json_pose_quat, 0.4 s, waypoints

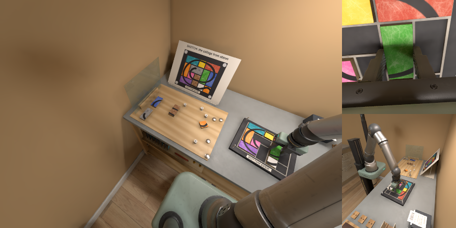R 473 -163 35, 0 0 -100, -9 -100 0, 41. Base. Camera -6 188 690, 49 30 -82, 53 -85 0
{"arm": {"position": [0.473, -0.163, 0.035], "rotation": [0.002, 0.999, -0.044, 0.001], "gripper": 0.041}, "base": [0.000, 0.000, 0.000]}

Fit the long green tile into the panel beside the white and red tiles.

{"arm": {"gripper": 0.056}}
